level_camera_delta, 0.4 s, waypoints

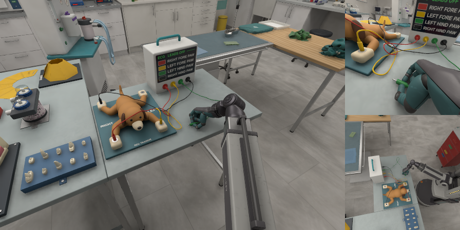R 98 593 574, -43 87 -25, -44 4 90, 0, tips 19 37 103, 19 57 103, 7 32 71, -8 28 65, -17 31 57. Base. Camera 1438, 0 67 74, 100 0 0

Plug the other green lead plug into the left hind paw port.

R498477501507498498501t499507496i502492496m500500500r500500498l500500501 B500500500
